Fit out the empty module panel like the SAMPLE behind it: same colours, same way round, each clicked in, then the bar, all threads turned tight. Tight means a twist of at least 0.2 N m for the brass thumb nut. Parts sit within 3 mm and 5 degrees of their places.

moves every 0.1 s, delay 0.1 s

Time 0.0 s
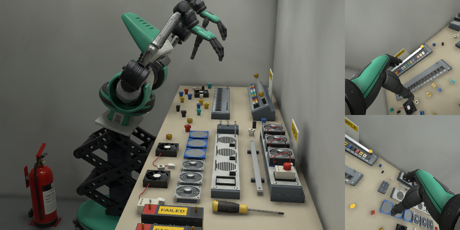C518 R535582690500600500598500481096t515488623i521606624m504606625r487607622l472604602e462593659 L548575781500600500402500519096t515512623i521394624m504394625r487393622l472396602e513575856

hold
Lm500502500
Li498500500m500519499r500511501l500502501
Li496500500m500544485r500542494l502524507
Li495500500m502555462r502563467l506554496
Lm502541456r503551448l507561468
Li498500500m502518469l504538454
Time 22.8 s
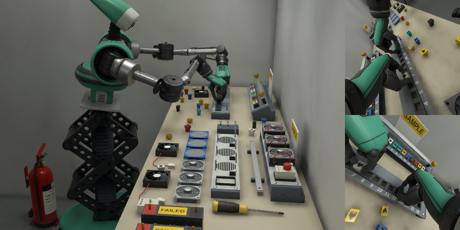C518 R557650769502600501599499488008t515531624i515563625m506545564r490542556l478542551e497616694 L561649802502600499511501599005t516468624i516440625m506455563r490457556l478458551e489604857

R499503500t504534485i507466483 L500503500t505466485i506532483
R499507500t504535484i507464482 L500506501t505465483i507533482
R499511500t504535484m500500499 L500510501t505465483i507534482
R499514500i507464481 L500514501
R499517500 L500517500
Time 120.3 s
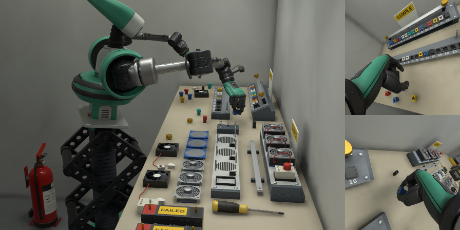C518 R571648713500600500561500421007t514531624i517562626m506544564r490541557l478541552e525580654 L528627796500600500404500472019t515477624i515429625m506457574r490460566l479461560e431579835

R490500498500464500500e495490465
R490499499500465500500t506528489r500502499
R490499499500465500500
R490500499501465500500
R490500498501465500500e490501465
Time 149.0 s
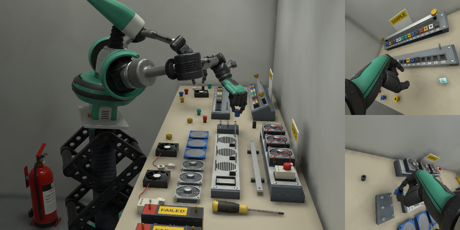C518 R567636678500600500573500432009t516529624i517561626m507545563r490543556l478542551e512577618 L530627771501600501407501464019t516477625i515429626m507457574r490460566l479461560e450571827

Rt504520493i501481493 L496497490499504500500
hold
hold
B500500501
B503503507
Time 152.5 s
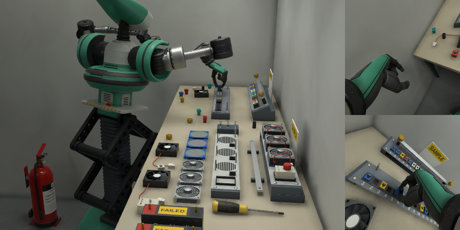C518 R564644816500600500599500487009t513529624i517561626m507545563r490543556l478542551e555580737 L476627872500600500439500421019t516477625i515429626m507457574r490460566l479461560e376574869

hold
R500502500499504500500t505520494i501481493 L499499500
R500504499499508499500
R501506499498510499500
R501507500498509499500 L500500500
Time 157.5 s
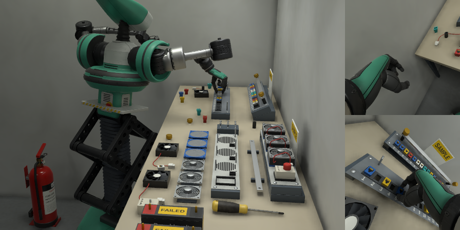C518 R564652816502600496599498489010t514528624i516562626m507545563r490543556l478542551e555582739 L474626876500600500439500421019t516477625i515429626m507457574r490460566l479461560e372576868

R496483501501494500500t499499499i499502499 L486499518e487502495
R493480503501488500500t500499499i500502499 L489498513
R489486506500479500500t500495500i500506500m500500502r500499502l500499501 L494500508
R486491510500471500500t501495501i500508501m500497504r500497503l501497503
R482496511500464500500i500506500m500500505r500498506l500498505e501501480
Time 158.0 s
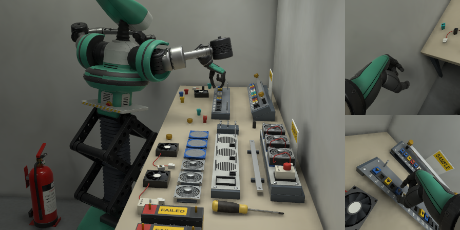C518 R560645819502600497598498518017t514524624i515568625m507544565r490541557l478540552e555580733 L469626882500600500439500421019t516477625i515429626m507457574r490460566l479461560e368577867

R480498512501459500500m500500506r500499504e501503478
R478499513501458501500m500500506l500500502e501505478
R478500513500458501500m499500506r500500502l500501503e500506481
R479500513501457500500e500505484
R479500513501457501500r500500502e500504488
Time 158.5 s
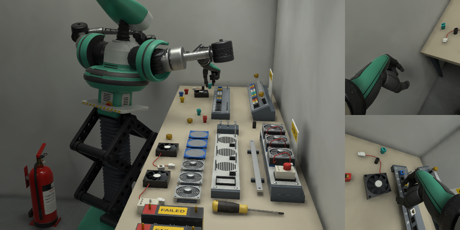C518 R549644826503600499559499581020t515522624i515571625m506544573r490540563l478540558e555582724 L469626882500600500439500421019t516477625i515429626m507457574r490460566l479461560e368577867

R479500513501457501500m500500501r500500502l501500501e501502495
R479499513501458501500r500500502e501501502
R480499513500458501500r500500502e501500510
R479500514500458501500l500499501
R480500514500458501500
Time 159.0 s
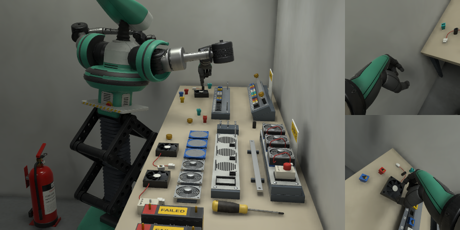C518 R539644832502600500494500600020t515522624i515571625m506543574r490540565l479540559e555583724 L469626882500600500439500421019t516477625i515429626m507457574r490460566l479461560e368577867

R479501514500457501500
R479500514500457501500
R479499514500457500500e498508540
R479499513500457500500e495506544
R479499513500458500500
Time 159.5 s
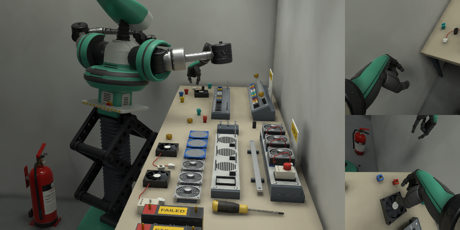C518 R527644840500600500421500561020t515522624i515571625m506543574r490540566l478539559e555587745 L469626882500600500439500421019t516477625i515429626m507457574r490460566l479461560e368576867

R480501512500461500500
R483500511500466500500
R488500508500474500500
R492500505500483500500
R496500502500492499500e495497511
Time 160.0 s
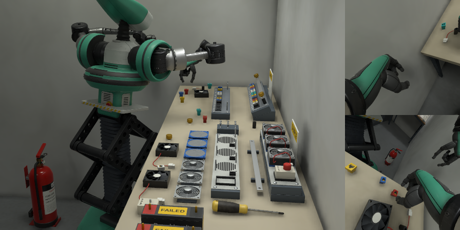C518 R519644845499600500401499512020t515522624i515571625m506543574r490540566l478539559e550591763 L469626882500600500439500421019t516477625i515429626m507457574r490460566l479461560e368577867

hold
R500499500500500500500
R500500500
hold
R500501500
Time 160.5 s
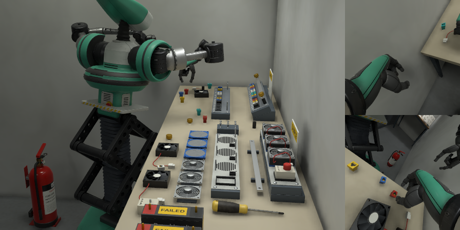C518 R519644846500600500400500509020t515522624i515571625m506543574r490540566l478539559e549590765 L469626882500600500439500421019t516477625i515429626m507457574r490460566l479461560e368577867

R499505500
R499510501
R499516502500501500500
R499520503
R499522502500501499500
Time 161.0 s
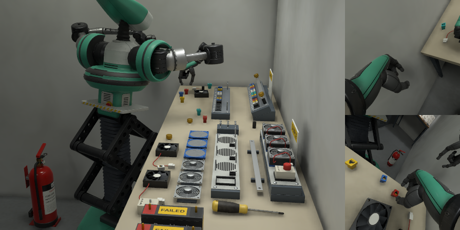C518 R519650846499600500401499510020t515522624i515571625m506543574r490540566l478539559e549593765 L469626882500600500439500421019t516477625i515429626m507457574r490460566l479461560e368577867

R500519501
R500513500500501500500
R500508500
hold
R500501500
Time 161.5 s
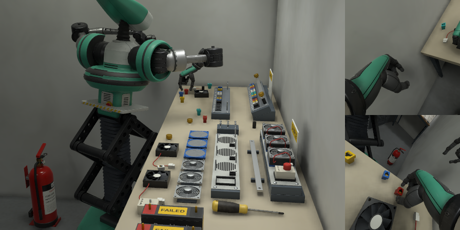C518 R519657847500600500401500511020t515522624i515571625m506543574r490540566l478539559e548596766 L469626882500600500439500421019t516477625i515429626m507457574r490460566l479461560e368577867

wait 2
Rt501505500i500496500
hold
Rt500505500
Rt500504500i500496500
Rt500504500
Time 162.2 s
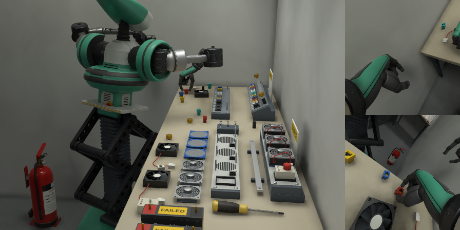C518 R518657847500600500401500511013t515528624i516568625m506543574r490540566l478539559e548596766 L469626882500600500439500421019t516477625i515429626m507457574r490460566l479461560e368577867

Rt500504500i500496500
Rt500504500i500496500
Rt500503499i500497499
Rt501510497i501490497m500500498r500500498l501501498
Rt501517494i502483494m500500497r500500497
R500497500t502519494i503482494m500500497l501500497e500495500
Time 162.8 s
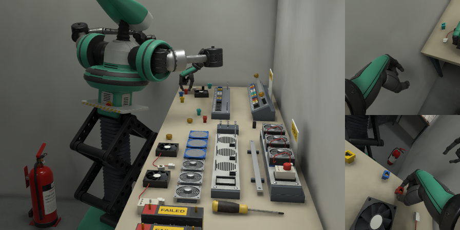C518 R518657847500600500401500511008t515531624i515565625m506544573r490540565l479539558e548596766 L469626882500600500439500421019t516477625i515429626m507457574r490460566l479461560e368577867

R500493500i503481494m500500497r500500497l500500498
R503485498m500500497r500500497l500500498
R507477495m500500497l500500498
R517471491m500500497r500500497l501501498
R529468485
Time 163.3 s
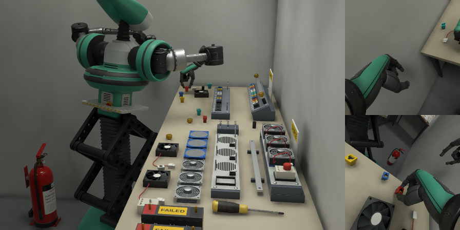C518 R521650846500600500401500511007t515531624i515564625m506544568r490540560l479540555e550592763 L469626882500600500439500421019t516477625i515429626m507457574r490460566l479461560e368577867

R541471480i503482494m500500497r500501497l500501498e508488479
R549478475e508490477
R554487473500501500500m500500497l500500498e507494477
R556494472r499501499l500501498e506499480
R554502473e504502486
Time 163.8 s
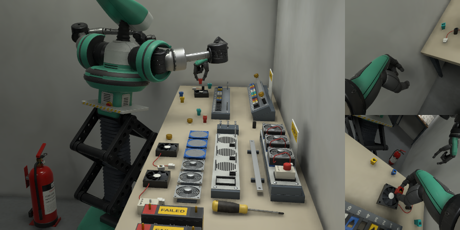C518 R544638834500600501401500512007t515531624i516564625m506544564r491541557l479541552e553588752 L469626882500600500439500421019t516477625i515429626m507457574r490460566l479461560e368577867

R548510475m500501499r499501499e503506491
R538513481e501505494
R525514488
R514509494
hold
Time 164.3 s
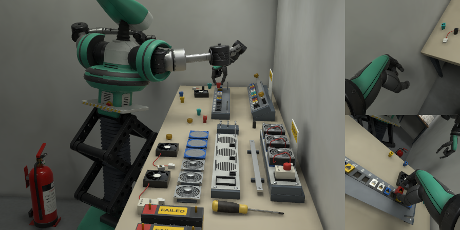C518 R564643823499600500401499512008t515531624i516564625m506545563r490542556l478542551e554591749 L469626882500600500439500421019t516477625i515429626m507457574r490460566l479461560e368577867

hold
hold
R499502500500501500500
R500505500500501501500
R500508501500501502500
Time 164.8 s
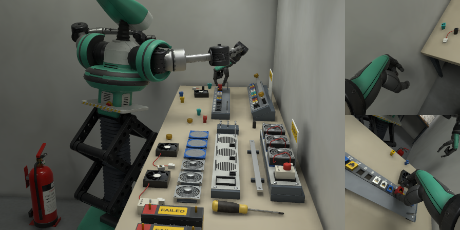C518 R565645823499600500401499513008t515532624i516564625m506545563r490542556l478542551e554592749 L469626882500600500439500421019t516477625i515429626m507457574r490460566l479461560e368577867

R500508501501501502500
R499508501
R500507500
R500506500
R500504500
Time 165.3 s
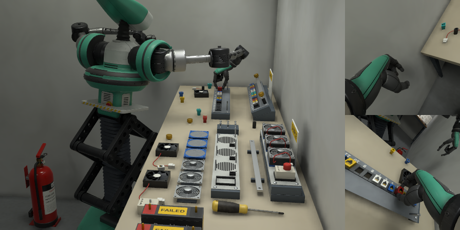C518 R565649823497600501401497514008t515532624i516564625m506545563r490542556l478542551e554594750 L469626882500600500439500421019t516477625i515429626m507457574r490460566l479461560e368577867

hold
R500502499
hold
hold
R500504500t503523492i503478492r500501500
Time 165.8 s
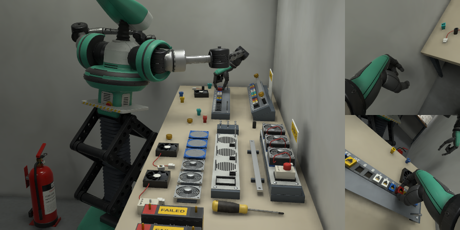C518 R565649823497600501401497514008t515532624i516564625m506545563r490542556l478542551e554594750 L469626882500600500439500421019t516477625i515429626m507457574r490460566l479461560e368577867

R501507500t504533485i505468485
R501511500t505535484i506467484 L500500500
R501515499t505536483i507466483
R501518500i506465483
R501524499
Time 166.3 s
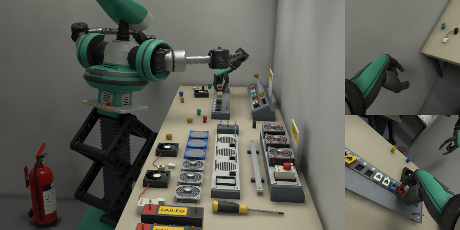C518 R565652823497600502401497514006t515533624i515564625m506545563r490543556l478542551e554596750 L469626882500600500439500421019t516477625i515429626m507457574r490460566l479461560e368577867

R501521499
R501521499498500500500
hold
hold
hold
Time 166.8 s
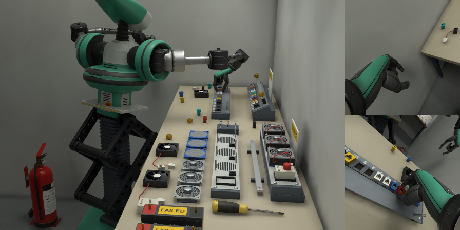C518 R564653823497600502401496514007t516532624i515563624m506545563r490543556l478542551e554596751 L469626882501600500439501421019t516477625i515429626m507457574r490460566l479461560e368577867

R501510499t503528488i505474489 L506503497
R501501499t501510497i502491497e501496499 L511506491
R501496499t500499500i500501500e501494499 L517510483
R500491500t500499500i500501500 L520513475
R495483501500501500500t500498500i500500499 L522515470500501500500
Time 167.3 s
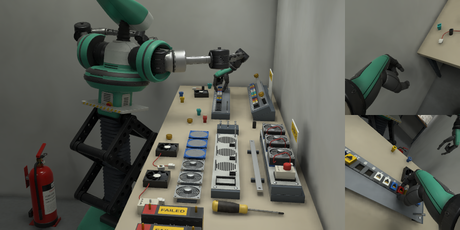C518 R565652823497600500401497514009t516531624i515566625m506545563r490543556l478542551e554595750 L474630877500600500439500421019t516477625i515429626m507457574r490460566l479461560e371576868

R489477503500502500500t500498500i500501500 L521515470
R478474508500505500500t500493500i500505500m500500502r500499501l500499501 L516512477
R468474513500508500500t500493500i500505501m500499506r500498504 L511508485
R458478516500510500500m500500506r500499503l501498505e501488491 L505504493e509496500
R451482518500511499500m500500506r500499507l500499504e501489495
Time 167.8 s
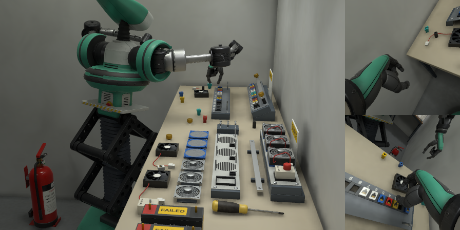C518 R552639829498600501403498524019t515523624i515570625m506544568r490541559l478540553e555590746 L482636865500600500438500421019t516477625i515429626m507457574r490460566l479461560e385574871

R446489520500513499500m500500505e500491497
R445495521500514500500m500499504l501498503e499493502
R445498522500513500500m500499503r500500502l501499503
R445501521500513500500m500500502r500500502
R449501520500512500500
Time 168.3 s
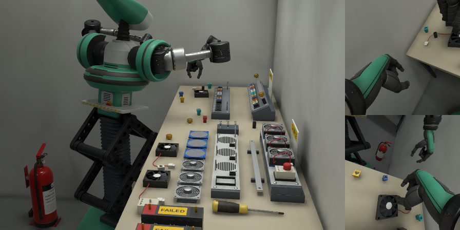C518 R527636839500600500410500544019t515523624i515571625m506543573r490540565l479539558e554586747 L482636865500600500438500421019t516477625i515429626m507457574r490460566l479461560e385574871

R456500517500511500500l500500501e495491515
R467500512501508500500l500500501e496492511
R479500508501505500500e497494507
R490500504
hold
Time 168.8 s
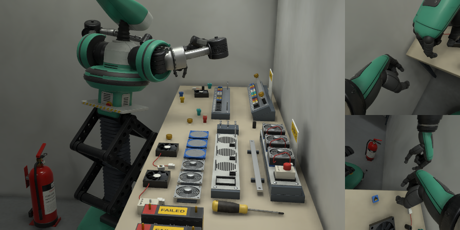C518 R509636846500600500418500557019t515523624i515571625m506544574r490540566l478539559e552582754 L482636865500600500438500421019t516477625i515429626m507457574r490460566l479461560e385574871

hold
hold
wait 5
B499500497
B496500488
R500500499 B493501474
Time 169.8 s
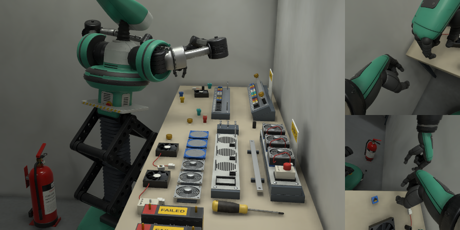C518 R510637845500600500418500558019t515523624i515571625m506544574r490540566l478539559e552582752 L483636864500600500437500422019t516477625i515429626m507457574r490460566l479461560e386574871

B489501460
B486502448
B483502438
B482503430
B480504425
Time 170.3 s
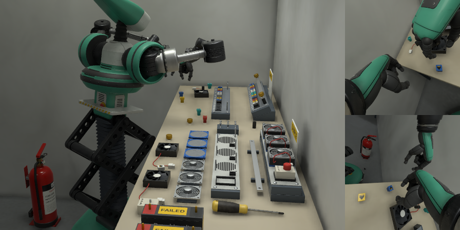C518 R520636822500600500431500573019t515523624i515571625m506544574r490540566l478539559e543583723 L497636846500600500423500436019t516477625i515429626m507457574r490460566l479461560e404574872

B479504423
B479504423
B480503425
B482503431
B484502439
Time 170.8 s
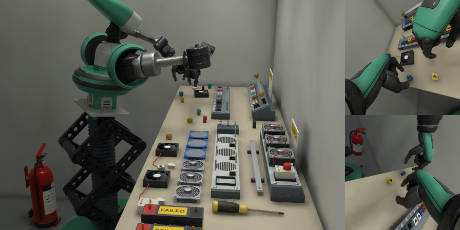C518 R526636789500600500454500589019t515523624i515571625m506544574r490540566l478539559e521583688 L511636818500600500409500459019t516477625i515429626m507457574r490460566l479461560e428574869

B487502449
B490502461
B493501475
B497500489
hold
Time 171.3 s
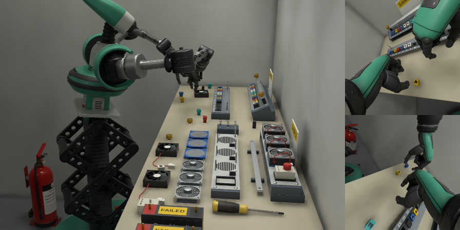C518 R525636774500600500465500594019t515523624i515571625m506544574r490540566l479539559e508583674 L514636805500600500404500471019t516477625i515429626m507457574r490460566l479461560e438574865

L501500500
hold
hold
hold
R498501504500496500500 L497499506
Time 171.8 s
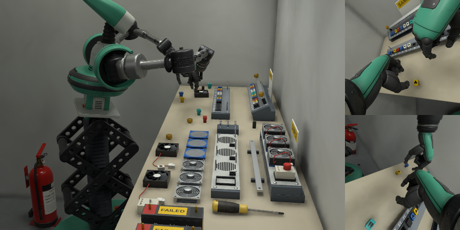C518 R526636774500600500465500594019t515523624i515571625m506544574r490540566l479539559e509583674 L514636805500600500404500471019t516477625i515429626m507457574r490460566l479461560e438574865

R496502509500491500500 L495500514
R492504516500483500500 L492500525
R488506522500476500500 L489500534
R485508529500470500500e508509547 L485499544
R484508533500466500500 L483499549
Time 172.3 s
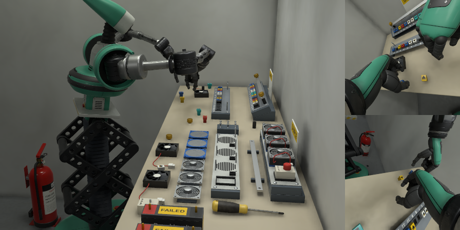C518 R521639783500600500435500576019t515523624i515571625m506544574r490540566l479539559e512587688 L510636819500600500404500471019t516477625i515429626m507457574r490460566l479461560e424579872

R483508535500464499500 L484500547
R483509534500464499500 L486500540
R484508530500467499500e489507561 L490500529
R487507525499472500500e484503553 L494499518
R491505518500480500500 L497499508
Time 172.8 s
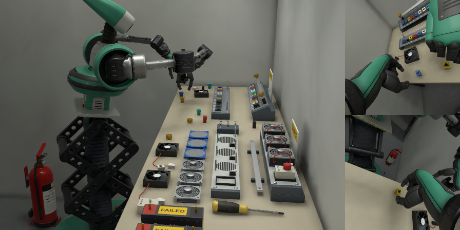C518 R513643800500600500403500526019t515523624i515571625m506544574r490540566l479539559e509591720 L504636838500600499404500471019t516477625i515429626m507457574r490460566l479461560e406586875

R494504512500488500500 L499500502
R498501505500494499500
hold
hold
R500500500
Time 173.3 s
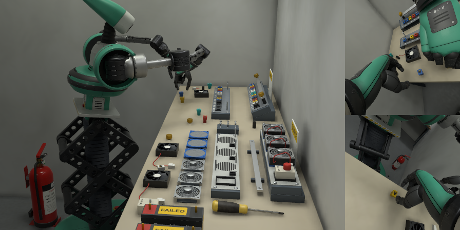C518 R512644803500600500401500514019t515523624i515571625m506544574r490540566l479539559e507592727 L504636838500600500404500471019t516477625i515429626m507457574r490460566l479461560e406587875

hold
R499504501
R499510501
R499516501
R499520502500499500500e498516503
R498521502
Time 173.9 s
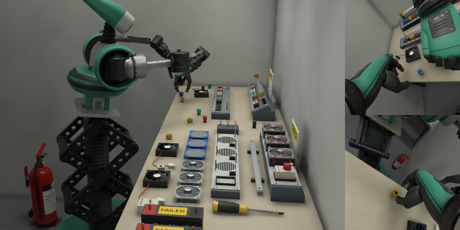C518 R512649804500600500401500514019t515523624i515571625m506544574r490540566l479539559e506596728 L504636838500600500404500471019t516477625i515429626m507457574r490460566l479461560e406587875

R499518501
R500512500
R500508500 L500499500
hold
hold
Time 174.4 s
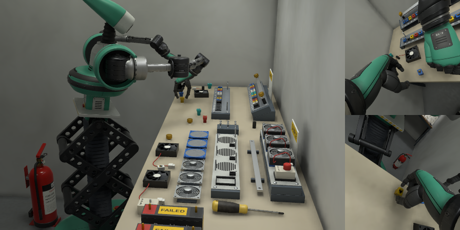C518 R511656804500600500401500513019t515523624i515571625m506544574r490540566l479539559e506600729 L504636838500600500404500471019t516477625i515429626m507457574r490460566l479461560e406587875

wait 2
Rt500502500i500498500
Rt500504500i500495500
hold
Rt500503500i500495500
Rt500503500i500495500
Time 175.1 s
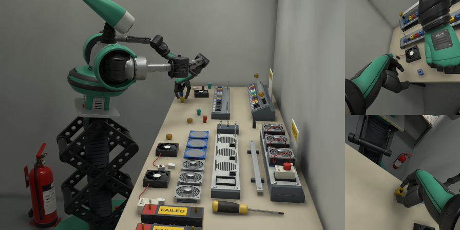C518 R511656804500600500401500513013t515527624i515566625m506544574r490540566l479539559e506600729 L504636838500600500404500471019t516477625i515429626m507457574r490460566l479461560e406587875

Ri500495500
Rt499503500i500495500
Rt500503500i501496499
Rt501511497i502489496m500500497r500500497l500501498
Rt502518494i503482493l501500497
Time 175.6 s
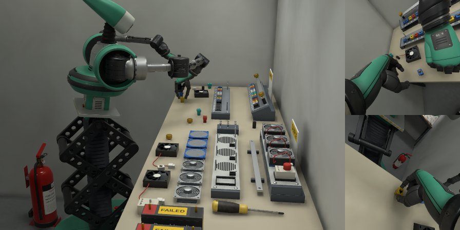C518 R511656804500600500401500513010t515528624i516562625m506544574r490540566l478539559e506600729 L504636838500600500404500471019t516477625i515429626m507457574r490460566l479461560e406587875

Rt502520494i503482493m500500497r500500497l501501497 L501500501
R500496499t502520494i503481493m500500497r500500497l501501498 L505501504502500501500
R500490499500501500500m500500497r500500497l501501498 L512502509504501501500e512493498
R502483498500504500500m500500497r500500497l500500498 L523503516506501502500e521488498
R504479495500509500500m500500497r500500497l500500498 L533504523508501502500
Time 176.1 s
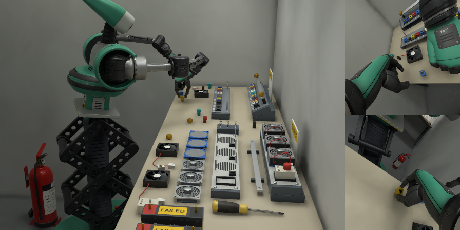C518 R511653804500600500401501516008t515529624i516561625m507544569r490540561l479540555e506598727 L509636842498600505404500472019t516477625i515429626m507457574r490460566l479461560e411584875

R509478490500518501500 L541506528511502503500
R514480485500527501500m500500497r500501497l500501498e514489457 L545507532512503503500
R519485480500535501500e514489446 L547507533513503503500
R520491477500540500500m500500497l500501498e512491443 L547507534513502503500
R521495477501542500500e507493442 L547508534513502503500
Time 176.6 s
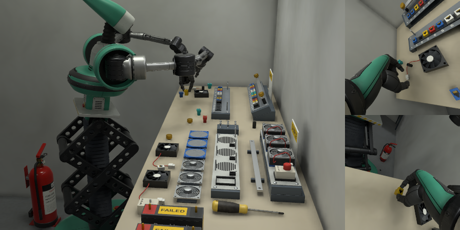C518 R519644796500600499422501562008t515529624i516561625m507544565r490541557l478541552e513593705 L532640859493596525403499476019t516477625i515429626m507457574r490460566l479461560e432579870

R521498477501543501500m500501498r500501499l500501499e502490445 L547508534513503502500
R521499477500543501500 L543507532512503502500
R521500477500543501500 L537507528511502502500
R521499478500543500500t503519494r499501499 L527505520508502501500
R520499478500542500500e490476468 L517503513506501500500
